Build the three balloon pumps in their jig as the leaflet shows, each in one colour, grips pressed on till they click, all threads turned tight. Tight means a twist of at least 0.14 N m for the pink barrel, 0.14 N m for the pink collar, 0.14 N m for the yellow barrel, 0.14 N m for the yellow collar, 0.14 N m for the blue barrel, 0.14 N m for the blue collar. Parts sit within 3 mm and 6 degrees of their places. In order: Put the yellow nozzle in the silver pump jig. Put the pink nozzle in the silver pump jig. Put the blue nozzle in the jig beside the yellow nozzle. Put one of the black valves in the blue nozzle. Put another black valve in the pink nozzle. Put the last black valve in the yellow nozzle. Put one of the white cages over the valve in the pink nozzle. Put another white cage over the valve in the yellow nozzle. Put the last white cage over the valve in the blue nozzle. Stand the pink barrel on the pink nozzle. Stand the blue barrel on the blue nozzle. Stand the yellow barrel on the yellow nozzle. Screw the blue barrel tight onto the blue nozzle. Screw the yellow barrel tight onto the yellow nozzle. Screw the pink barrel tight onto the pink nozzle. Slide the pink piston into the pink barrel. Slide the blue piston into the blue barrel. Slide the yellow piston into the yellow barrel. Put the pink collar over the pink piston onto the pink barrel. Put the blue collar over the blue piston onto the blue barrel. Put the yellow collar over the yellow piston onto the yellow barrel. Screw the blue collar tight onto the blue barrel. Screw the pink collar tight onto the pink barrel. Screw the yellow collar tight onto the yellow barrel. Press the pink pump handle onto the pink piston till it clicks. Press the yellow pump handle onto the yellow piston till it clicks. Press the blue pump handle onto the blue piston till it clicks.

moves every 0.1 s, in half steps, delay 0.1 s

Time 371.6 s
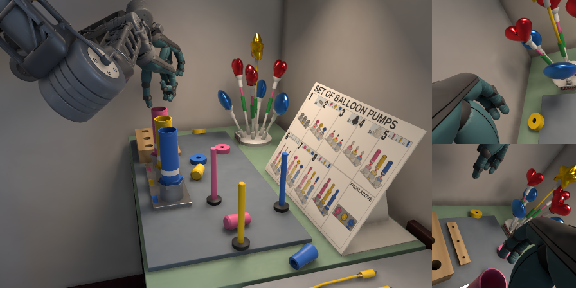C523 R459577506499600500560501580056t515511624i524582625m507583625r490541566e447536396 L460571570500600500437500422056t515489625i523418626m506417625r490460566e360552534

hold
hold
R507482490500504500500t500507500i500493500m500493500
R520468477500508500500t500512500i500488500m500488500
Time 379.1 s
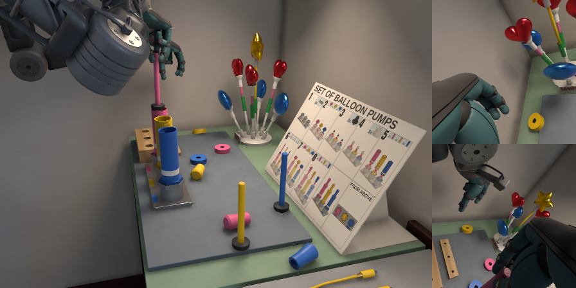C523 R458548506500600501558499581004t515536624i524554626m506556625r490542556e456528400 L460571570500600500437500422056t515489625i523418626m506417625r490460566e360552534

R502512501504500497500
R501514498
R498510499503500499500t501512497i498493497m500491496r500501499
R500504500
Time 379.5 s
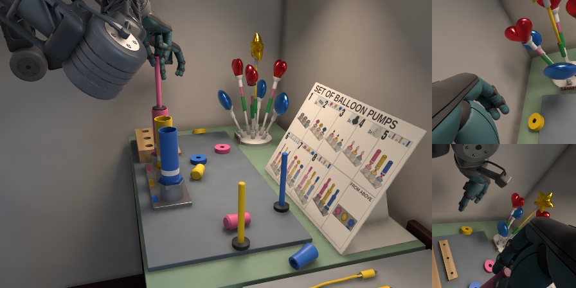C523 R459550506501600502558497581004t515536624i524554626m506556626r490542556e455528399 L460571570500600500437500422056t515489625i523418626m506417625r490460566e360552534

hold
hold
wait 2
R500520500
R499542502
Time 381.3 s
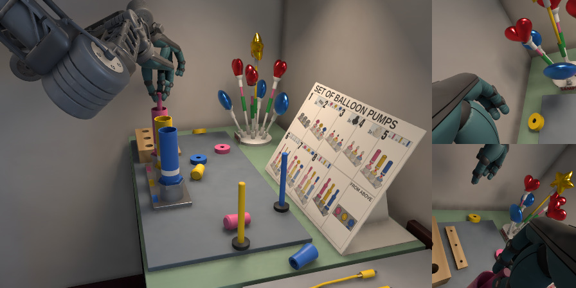C523 R459575506501600503558497581004t516536624i524554626m507556626r490543555e449535394 L460571570500600500437500422056t515489625i523418626m506417625r490460566e360552534

hold
Rt500506498i499497499m499496498
Rt500500501i500499500m500499500
Rt500498500i500502500m500502500
Rt500496500i500504500m501505500
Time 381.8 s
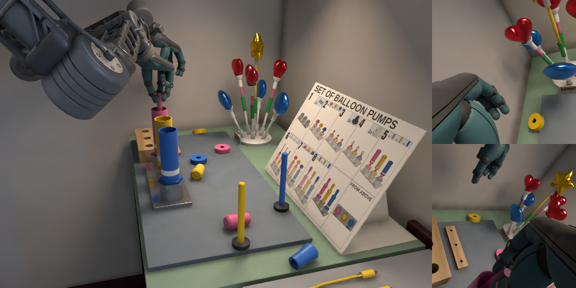C523 R459575506501600503558497581006t516534624i524555626m506556626r490543555e449535394 L460571570500600500437500422056t515489625i523418626m506417625r490460566e360552534

Rt500490499i501514499m500512499r500499503
Rt500490499i500514499m500511499r500499505
Rt500496500i500508500m499506500r500499505
R500500500r500499505
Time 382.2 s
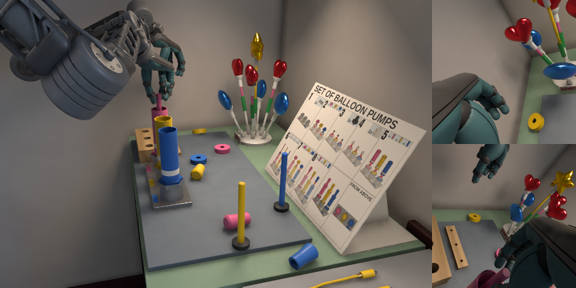C523 R459575506501600503558497581025t516526624i524566625m507567625r490542558e449535394 L460571570500600500437500422056t515489625i523418626m506417625r490460566e360552534

R501488498r500499505
R504464497t499501500m500499500r500499504
R526460484500504500500i500499500r500499503
R559480462499510502500
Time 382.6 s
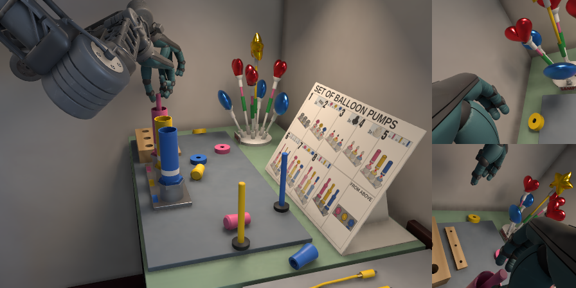C523 R459573506501600503558497581027t515526624i524568626m506568625r490541564e449534394 L460571570500600500437500422056t515489625i523418626m506417625r490460566e360552534

R589506441497516501500
R602518432497518501500e514482444
R605522431497520501500e511480445
R607524427499520502500e507480450
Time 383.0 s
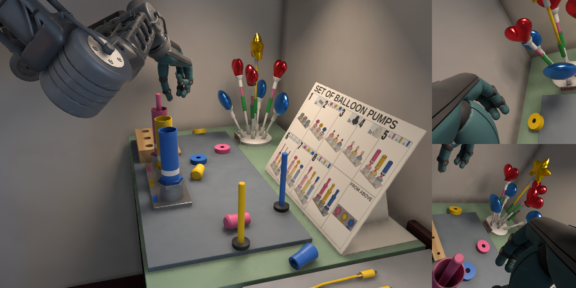C523 R477572494501600502567498574026t515526624i524567626m506567625r490540566e453530383 L460571570500600500437500422056t515489625i523418626m506417625r490460566e360553534

R607524427499520502500e504482455
R607526427498520499500e506484461
R607522430498520499500
R607522430497520501500
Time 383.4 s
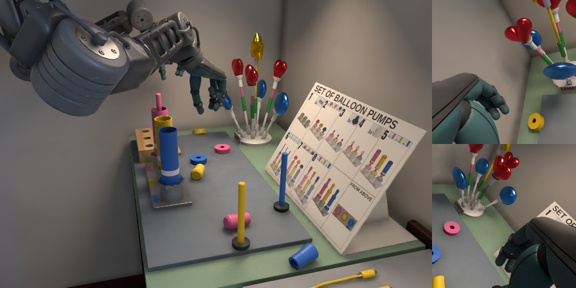C523 R498577479500600501577499564026t515526624i524567626m506567625r490540566e454527375 L460571570500600500437500422056t515489625i523418626m506417625r490460566e360553534

R607522427499520502500
R607524427499520502500
R601524429498518499500
R595522437498518499500
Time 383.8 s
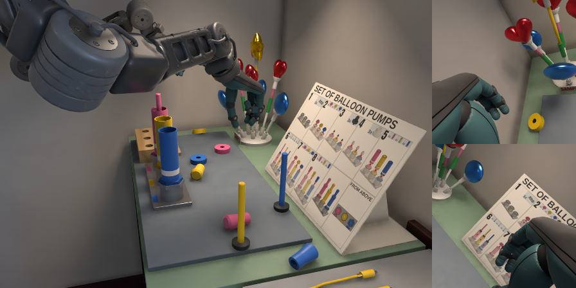C523 R520581464499600500585501553026t515526624i524567626m506567625r490540566e455524373 L460571570500600500437500422056t515489625i523418626m506417625r490460566e360553534

R583520445500516500500
R572518453500514500500e514486509
R552520465498508499500
R530528479498506499500
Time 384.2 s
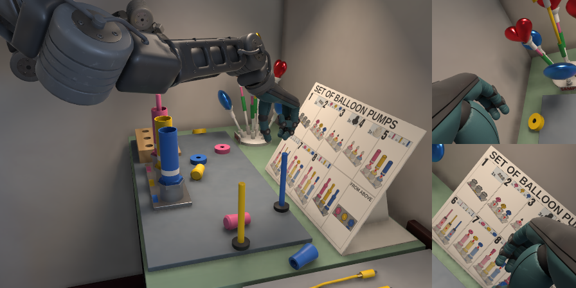C523 R535585454499600500590501544026t515526624i524567626m506567625r490540566e457522374 L460571570500600500437500422056t515489625i523418626m506417625r490460566e360552534

R511528492
hold
hold
hold
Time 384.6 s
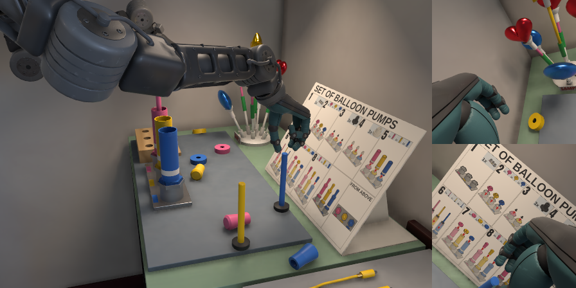C523 R538589451499600499591502542026t515526624i524567626m506567625r490540566e457522375 L460571570500600500437500422056t515489625i523418626m506417625r490460566e360552534

R500500500
R500502500
R498512499
R497524501
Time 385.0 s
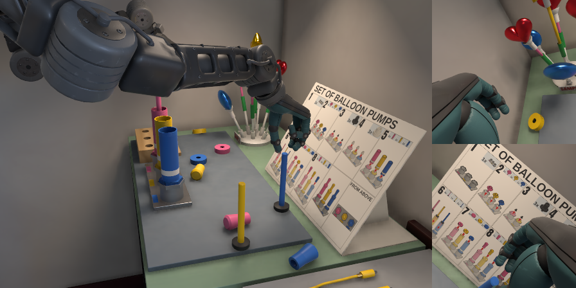C523 R539590451499600499591501542026t515526624i524567626m506567625r490540566e457523376 L460571570500600500437500422056t515489625i523418626m506417625r490460566e360552534

R496528500
R497524501
R500520500
R500518500
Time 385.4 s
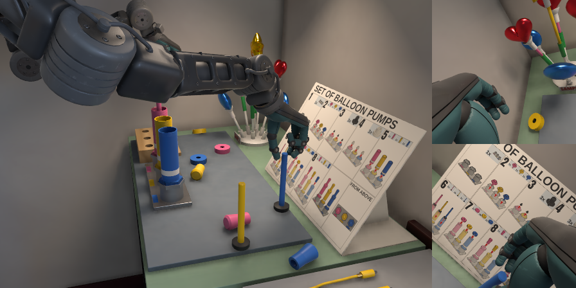C523 R538595451499600499591501542026t515526624i524567626m506567625r490540566e456524377 L460571570500600500437500422056t515489625i523418626m506417625r490460566e360552534

R500510500
hold
hold
Rt500504500i500494500m500495500
hold
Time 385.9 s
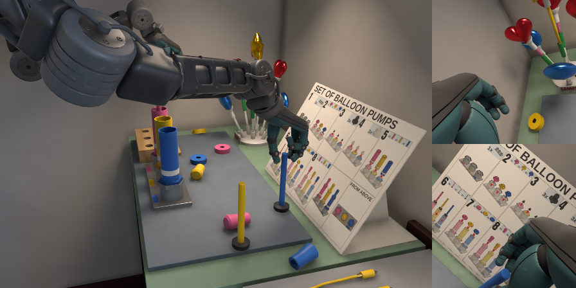C523 R538596451499600499591501542024t515527624i524566626m506566625r490540566e456525378 L460571570500600500437500422056t515489625i523418626m506417625r490460566e360552534

Rt500504500i500494500m500495500
Rt500504500i500494500m500495500
Rt500504500i500494500m500495500
Rt500504500i500493500m500495500
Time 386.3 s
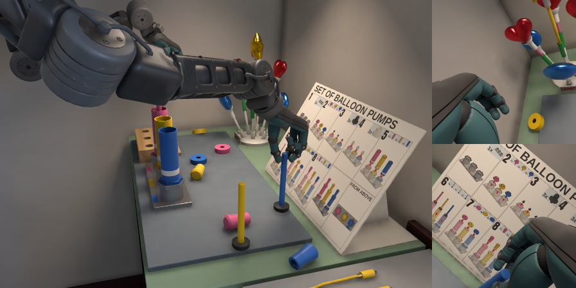C523 R538596451499600499591501542013t515532624i524559626m506560625r490540566e456525378 L460571570500600500437500422056t515489625i523418626m506417625r490460566e360552534

Rt500504500i500493499m500495500
Rt500499500m500495500
Rt500504499i499497499m500499499
Rt501510497i498497499m500497498r500500498
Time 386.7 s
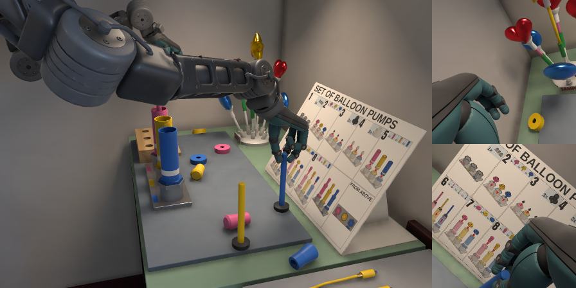C523 R538596451499600499591501542007t515532625i525552626m506555626r490540566e456525378 L460571570500600500437500422056t515489625i523418626m506417625r490460566e360552534

Rt502517495i498495498m500496497r500500497
Rm499494497r500500497
R500496500i498492497m499493496r500500497
R500480500r500500497
